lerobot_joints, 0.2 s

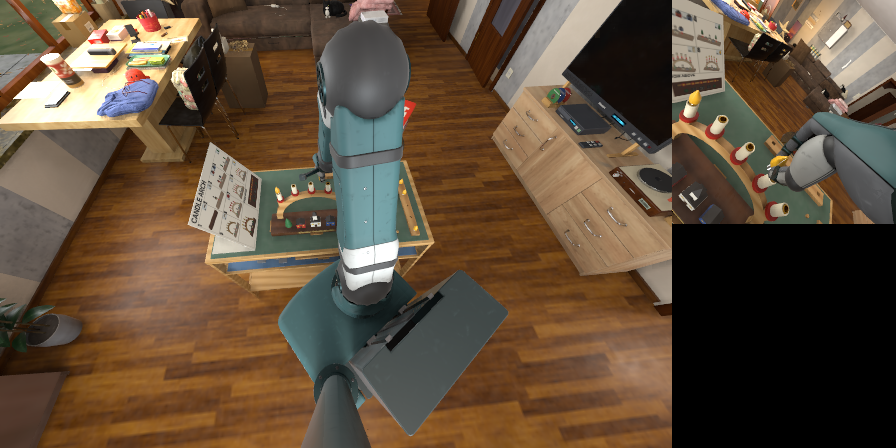R joints 27 16 137 -12 -1, 464 -186 1070, 3 -3 -100, 90 -43 4, 4, tips 15 34 124, 16 60 125, 6 45 63. Torso joints 775. Base. Camera -9 130 1709, 38 -31 -87, -63 -77 0
{"j1.pos": 26.5, "j2.pos": 16.1, "j3.pos": 136.9, "j4.pos": -12.1, "j5.pos": -1.2, "grip.pos": 4, "thumb_x.pos": 15.0, "thumb_y.pos": 33.5, "thumb_z.pos": 124.1, "index_x.pos": 15.5, "index_y.pos": 60.0, "index_z.pos": 125.5, "middle_x.pos": 6.2, "middle_y.pos": 45.2, "middle_z.pos": 63.3, "t1.pos": 774.6, "forward.pos": 0.0, "left.pos": 0.0, "turn_left.pos": 0.0}

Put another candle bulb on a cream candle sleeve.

{"j1.pos": 19.9, "j2.pos": 17.2, "j3.pos": 133.9, "j4.pos": -10.5, "j5.pos": -1.0, "grip.pos": 0, "thumb_x.pos": 16.2, "thumb_y.pos": 49.1, "thumb_z.pos": 119.1, "index_x.pos": 17.7, "index_y.pos": 45.2, "index_z.pos": 120.4, "middle_x.pos": 6.1, "middle_y.pos": 44.6, "middle_z.pos": 63.5, "t1.pos": 774.6, "forward.pos": 0.0, "left.pos": 0.0, "turn_left.pos": 0.0}
